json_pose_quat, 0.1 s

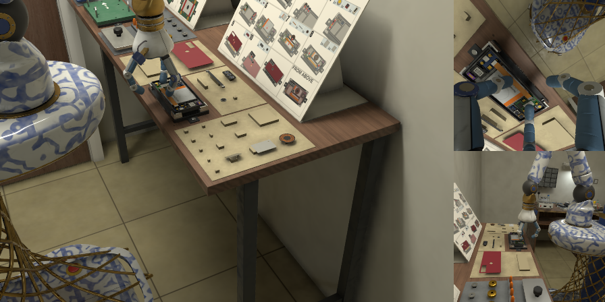R 359 33 841, -1 -3 -100, -36 93 -3, 61, tips 0 -38 141, 34 19 140, -33 19 141. Base. Camera 37 -980 1436, 35 72 -60, 89 -45 -2
{"arm": {"position": [0.359, 0.033, 0.841], "rotation": [0.008, 0.184, -0.983, 0.016], "gripper": 0.061, "thumb": [0.000, -0.038, 0.141], "index": [0.034, 0.019, 0.140], "middle": [-0.033, 0.019, 0.141]}, "base": [0.000, 0.000, 0.000]}

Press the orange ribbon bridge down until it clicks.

{"arm": {"position": [0.357, 0.018, 0.840], "rotation": [0.007, 0.184, -0.983, -0.013], "gripper": 0.062, "middle": [-0.033, 0.019, 0.140]}}
